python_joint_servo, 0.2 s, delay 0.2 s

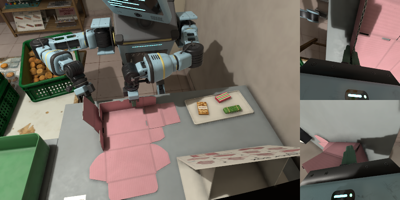R joints 132 82 -93 130 79 -56 -34, 500 -308 59, 57 30 -77, -82 16 -54, 0. L joints 134 -5 -93 77 101 -87 -6, 483 -108 39, 1 -2 -100, 100 6 1, 3. Torso joints 307. Base. Camera 1121 -85 808, -64 6 -76, 12 99 -2
right.servo_j([2.302, 1.437, -1.626, 2.271, 1.378, -0.976, -0.591])
right.gripper.move(0.000)
left.servo_j([2.344, -0.085, -1.632, 1.337, 1.767, -1.522, -0.099])
left.gripper.move(0.003)
torso.move(0.307)
base.move(0.000, 0.000, 0.000)

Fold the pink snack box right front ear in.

right.servo_j([2.353, 1.498, -1.555, 2.304, 1.552, -1.166, -0.690])
left.servo_j([2.340, -0.093, -1.635, 1.323, 1.771, -1.531, -0.118])
left.gripper.move(0.000)
